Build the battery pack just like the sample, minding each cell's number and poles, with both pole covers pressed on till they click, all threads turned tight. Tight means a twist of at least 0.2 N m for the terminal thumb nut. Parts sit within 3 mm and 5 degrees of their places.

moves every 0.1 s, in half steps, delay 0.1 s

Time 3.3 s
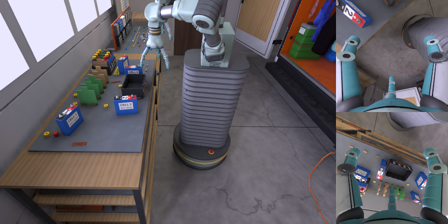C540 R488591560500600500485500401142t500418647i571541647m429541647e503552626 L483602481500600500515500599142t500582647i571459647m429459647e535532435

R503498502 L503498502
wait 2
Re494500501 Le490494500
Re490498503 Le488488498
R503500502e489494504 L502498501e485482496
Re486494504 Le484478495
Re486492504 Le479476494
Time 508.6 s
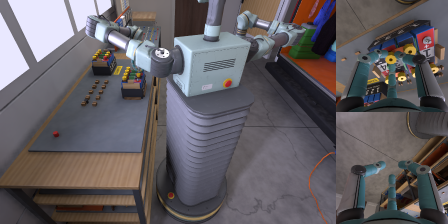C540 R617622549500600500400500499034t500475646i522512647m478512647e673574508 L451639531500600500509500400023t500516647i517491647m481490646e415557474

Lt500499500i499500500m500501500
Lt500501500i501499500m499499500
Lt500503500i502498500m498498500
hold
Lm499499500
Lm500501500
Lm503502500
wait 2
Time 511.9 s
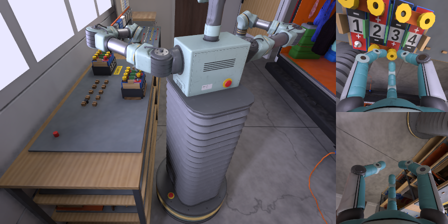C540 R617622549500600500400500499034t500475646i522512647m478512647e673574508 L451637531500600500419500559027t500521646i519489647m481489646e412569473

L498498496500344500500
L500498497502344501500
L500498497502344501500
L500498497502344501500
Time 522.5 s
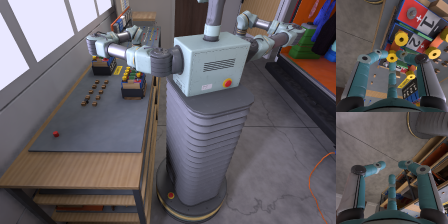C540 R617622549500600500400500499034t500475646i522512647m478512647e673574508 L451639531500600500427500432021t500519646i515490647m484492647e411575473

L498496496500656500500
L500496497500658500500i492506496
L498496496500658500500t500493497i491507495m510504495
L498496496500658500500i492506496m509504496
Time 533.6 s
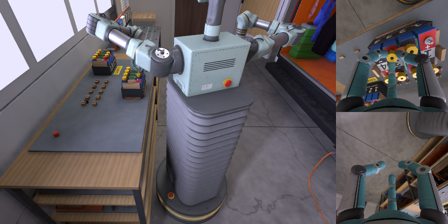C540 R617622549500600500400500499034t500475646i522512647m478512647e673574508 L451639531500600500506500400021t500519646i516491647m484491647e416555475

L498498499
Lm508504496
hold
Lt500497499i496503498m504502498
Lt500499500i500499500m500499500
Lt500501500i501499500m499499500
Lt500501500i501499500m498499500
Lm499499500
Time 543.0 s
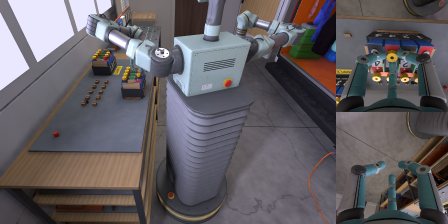C540 R617622549500600500400500499034t500475646i522512647m478512647e673574508 L451639531500600500552500415032t500524647i517485646m479489647e416556475

Lm499498500
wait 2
L500496497i500501500
L500492497
L500486497
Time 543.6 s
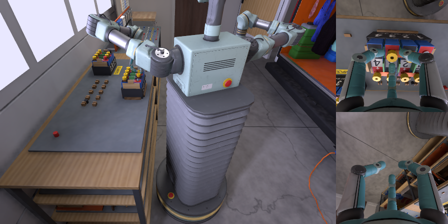C540 R617622549500600500400500499034t500475646i522512647m478512647e673574508 L451639531500600500552500415038t500527647i523486647m477487646e416556475

L500480497
L500474497
L497462495
L493448489501496498500
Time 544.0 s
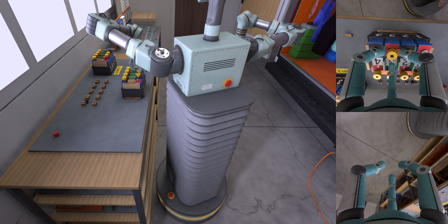C540 R617622549500600500400500499034t500475646i522512647m478512647e673574508 L451637531500600500552500415038t500527647i523487646m477487646e416554474

L478438473501490498500e491464463
L454436446500478500500
L429452416500466500500
L409480392500458500500e443514376
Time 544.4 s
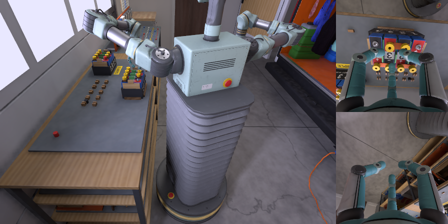C540 R617622549500600500400500499034t500475646i522512647m478512647e673574508 L447628527500600500558500418038t500527647i523487646m477487646e413548465

L399506379500454500500e437544364
L394526376500452500500e441570359
L394534376500450500500e452578358
L396538377500450500500e463586353
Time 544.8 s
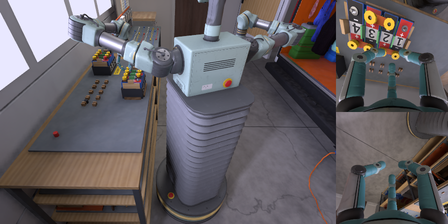C540 R617622549500600500400500499034t500475646i522512647m478512647e673574508 L431628509500600501576500435038t500527647i523487646m477487646e403557442

L398540378499450502500e476584353
L396538377499450502500
L397540375499450502500
L397540375500450500500
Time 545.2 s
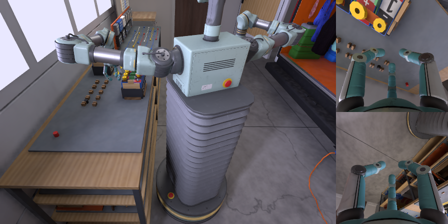C540 R617622549500600500400500499034t500475646i522512647m478512647e673574508 L414635490500600501591500458038t500527647i523487646m477487646e400570418

L399540377500450500500
L398540378500452500500
L398538378499452502500
L396538377499452502500
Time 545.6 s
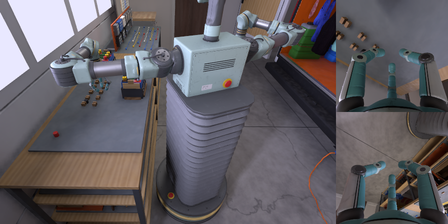C540 R616622549500600500400500499034t500475646i522512647m478512647e673574508 L398641471500600501599500484038t500527647i523487646m477487646e404583398

L397538375499450502500
L397538375499450502500
L397540375499450502500
L396538377499450502500
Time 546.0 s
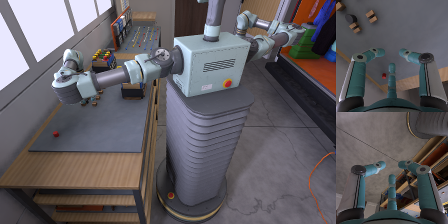C540 R616622549500600500400500499034t500475646i522512647m478512647e673574508 L381648452500600501599500511038t500527647i523487646m477487646e410589386

L396538377499450502500e520518468
L398538378499450502500e512516482
L401538381500452500500e506516492
L405536384500454500500e502512501
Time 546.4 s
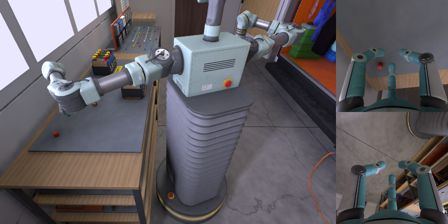C540 R616622549500600500400500499034t500475646i522512647m478512647e673574509 L363655430500600500591500541038t500527647i523487646m477487646e413592381

L419530400499460502500e494506511
L434522419499468502500e493504515
L457516445499478502500
L476514469
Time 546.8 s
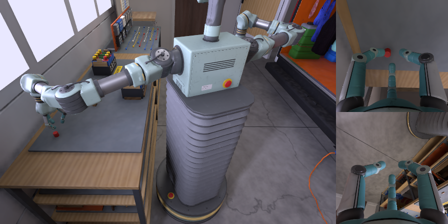C540 R616622549500600500400500499034t500475646i522512647m478512647e673574509 L352659417501600500582499557038t500527647i523487646m477487646e412593383

L491510485
L498506496
L501502498
hold
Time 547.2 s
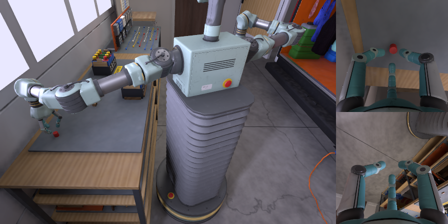C540 R616622549500600500400500499034t500475646i522512647m478512647e673574509 L349661414500600500580500560038t500527647i523487646m477487646e412593384

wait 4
L503496500
L504496501
hold
hold
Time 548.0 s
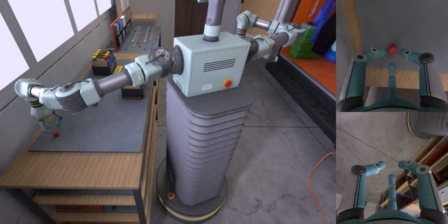C540 R616622549500600500400500499034t500475646i522512647m478512647e673574509 L350662415500600500580500560038t500527647i523487646m477487646e412593383

hold
L506508499
L508518499
L508530499
L507534498
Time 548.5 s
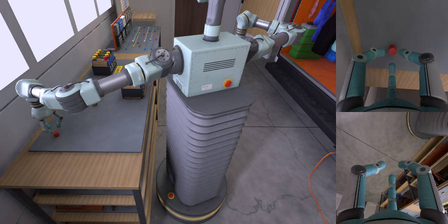C540 R616622549500600500400500499034t500475646i522512647m478512647e673574509 L350663415500600500580500560038t500527647i523487646m477487646e412594383

L504536498
L504532498
L501522498
hold
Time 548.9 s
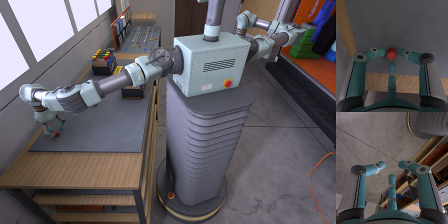C540 R616622549500600500400500499034t500475646i522512647m478512647e673574509 L351669415500600500580500560038t500527647i523487646m477487646e412595384

L503502500
hold
hold
hold
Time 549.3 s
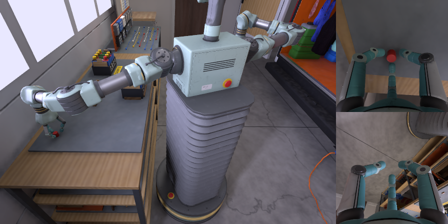C540 R616622549500600500400500499034t500475646i522512647m478512647e673574509 L351670415500600500580500560038t500527647i523487646m477487646e412596384

Lt500495500i496502500m504502500
hold
Lt500495500i496502500m504502500
Lt500495500i496502500m504502500
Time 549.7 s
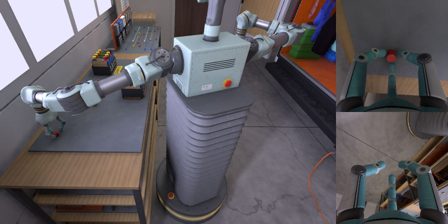C540 R616622549500600500400500499034t500475646i522512647m478512647e673574509 L351670415500600500580500560030t500522647i520488647m480489647e412596384

Lt500495500i496502500m504502500
Lt500495500i496502500m504502500
Lt500495500i496503500m504502500
Lt500495500i496503500m504503500
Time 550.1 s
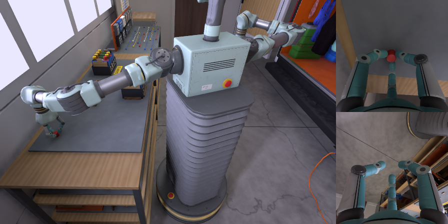C540 R616622549500600500400500499034t500475646i522512647m478512647e673574509 L351670415500600500580500560021t500517647i517490647m484490647e412596384

Lt500499499i498501499m502501499
L501498498t500496498i494503497m506503497
Lt500493496i490505494m510506494
Lt500491496i488506494m511506494
L501496498i489506494
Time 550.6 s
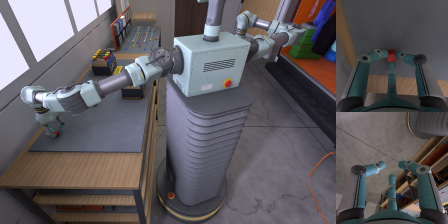C540 R616622549500600500400500499034t500475646i522512647m478512647e673574509 L351671415500600500580500560018t500516646i515491646m485491646e412596384

L501492498
L501486498e505504497
L501478498
L508470503499504502500
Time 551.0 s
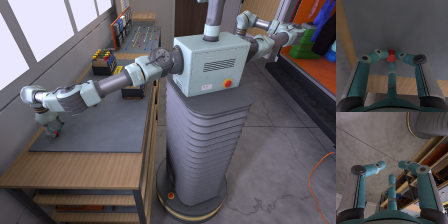C540 R616622549500600500400500499034t500475646i522512647m478512647e673574509 L351670415500600500580500560018t500515646i515491646m485491646e412596384

L516458512499508502500
L539450531500518500500
L565442557500532500500
L589442581500546500500e510488477
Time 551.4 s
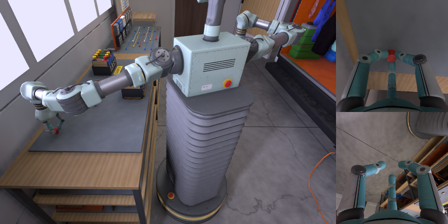C540 R616622549500600500400500499034t500475646i522512647m478512647e673574509 L354664418500600500583500555018t500515646i515491646m485491646e414594381

L607444597500556500500e507488485
L616450607500562500500e501490496
L621452611501564498500e493488509
L623454612501564498500e484480520
